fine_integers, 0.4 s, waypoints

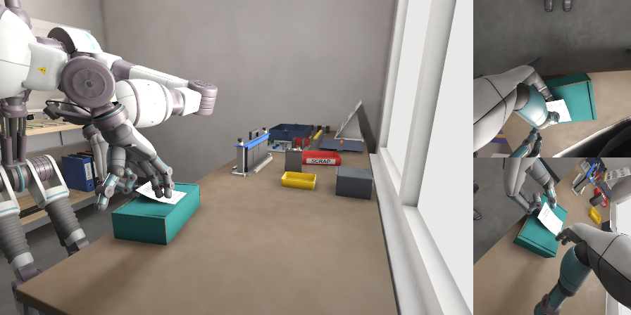R 683 -70 131, 22 -21 -95, -13 96 -24, 119, tips 21 -29 142, 30 145 144, 5 146 144. L 563 58 113, 77 47 -44, 29 37 88, 11, tips 21 -36 153, 23 -81 155, 9 -54 93. Base. Camera 1136 -409 364, -50 83 -26, 86 52 0
68327,-7036,13074,-2370,29033,-3389,11900,2147,-2920,14237,3022,14513,14368,547,14566,14420,56341,5776,11346,9385,20531,11619,1124,2101,-3566,15342,2311,-8051,15466,893,-5409,9291,0,0,0

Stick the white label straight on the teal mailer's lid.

66961,-3063,12537,-2370,29032,-3389,11900,2145,-2889,14211,3045,14468,14448,542,14551,14423,56360,5774,11330,9384,20533,11626,1170,2105,-3550,15345,2282,-8031,15464,890,-5416,9209,10,-7,-2
